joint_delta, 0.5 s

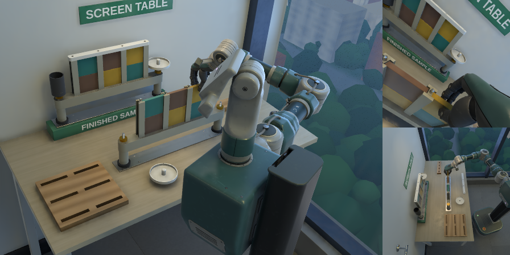R joints 89 90 -79 101 -107 64 -150, 505 -484 256, 4 0 -100, 96 -28 4, 7, tips 15 35 124, 23 57 126, 6 57 125, -10 43 56, -22 42 51. Torso joints 641. Base. Camera -298 678 1073, 47 -67 -58, -78 -62 7

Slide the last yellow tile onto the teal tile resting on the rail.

R505498507498505512495509t500494500i500507500m500507500r500500501l501500500 B500500500
